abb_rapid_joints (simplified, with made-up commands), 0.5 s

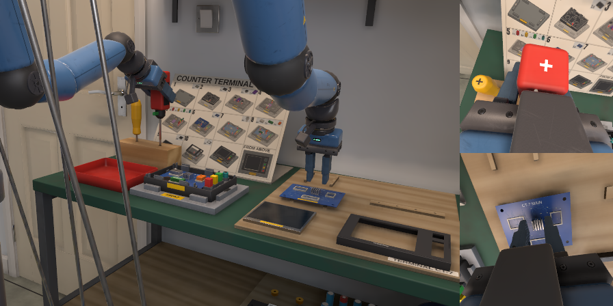R joints -2 29 57 0 -74 1, 650 -195 62, 21 1 -98, 2 -100 0, 27. L joints 8 8 99 8 -54 -10, 662 274 214, 81 0 -58, 0 -100 0, 46. Torso joints 823. Base. Camera -306 -431 357, 87 43 -25, 46 -89 4
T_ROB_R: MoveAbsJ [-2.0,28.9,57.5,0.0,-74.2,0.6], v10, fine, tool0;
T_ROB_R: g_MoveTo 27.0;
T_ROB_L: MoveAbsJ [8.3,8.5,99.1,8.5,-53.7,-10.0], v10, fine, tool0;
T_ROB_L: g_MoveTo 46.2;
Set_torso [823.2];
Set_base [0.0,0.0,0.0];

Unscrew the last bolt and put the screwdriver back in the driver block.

T_ROB_R: MoveAbsJ [-2.0,28.8,57.7,0.1,-74.2,0.6], v10, fine, tool0;
T_ROB_L: MoveAbsJ [8.3,7.4,91.5,9.6,-45.1,-11.9], v100, fine, tool0;
T_ROB_L: g_MoveTo 36.6;
Set_base [-0.1,0.0,0.0];
